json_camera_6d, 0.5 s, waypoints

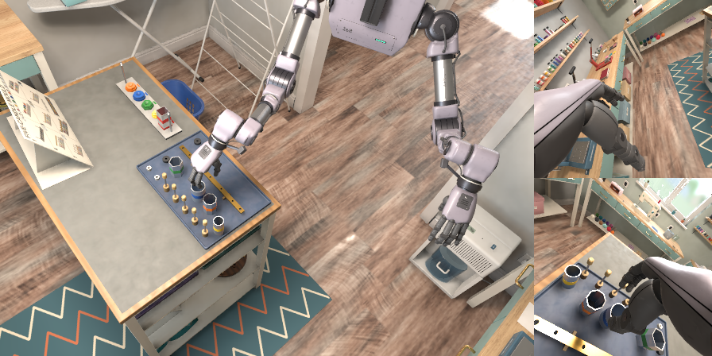R -204 3 1356, -8 57 82, -74 51 -43, 56, tips 15 11 124, 24 82 125, 5 83 125, -11 40 66, -27 38 59. L 510 134 1184, -9 57 82, 40 -73 55, 96, tips 15 12 123, 26 -105 124, 5 -106 125, -16 -106 122, -40 -102 103. Base. Camera 1292, 9 -57 -82
{"right": {"position": [-0.204, 0.003, 1.356], "rotation": [0.664, 0.644, -0.381, -0.743, 0.510, -0.433], "gripper": 0.056, "thumb": [0.015, 0.011, 0.124], "index": [0.024, 0.082, 0.125], "middle": [0.005, 0.083, 0.125], "ring": [-0.011, 0.040, 0.066], "little": [-0.027, 0.038, 0.059]}, "left": {"position": [0.510, 0.134, 1.184], "rotation": [-0.912, -0.377, 0.163, 0.401, -0.731, 0.552], "gripper": 0.096, "thumb": [0.015, 0.012, 0.123], "index": [0.026, -0.105, 0.124], "middle": [0.005, -0.106, 0.125], "ring": [-0.016, -0.106, 0.122], "little": [-0.040, -0.102, 0.103]}, "base": [0.000, 0.000, 0.000]}

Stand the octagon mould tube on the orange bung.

{"right": {"position": [-0.204, 0.003, 1.356], "rotation": [0.663, 0.645, -0.380, -0.743, 0.510, -0.432], "gripper": 0.056, "thumb": [0.015, 0.012, 0.124], "index": [0.023, 0.082, 0.125], "middle": [0.005, 0.083, 0.125], "ring": [-0.011, 0.040, 0.065], "little": [-0.027, 0.038, 0.059]}, "left": {"position": [0.510, 0.134, 1.185], "rotation": [-0.911, -0.378, 0.162, 0.401, -0.732, 0.551], "gripper": 0.096, "thumb": [0.015, 0.012, 0.123], "index": [0.026, -0.105, 0.124], "middle": [0.005, -0.106, 0.125], "ring": [-0.016, -0.106, 0.122], "little": [-0.040, -0.102, 0.103]}, "base": [0.023, 0.021, 0.001]}
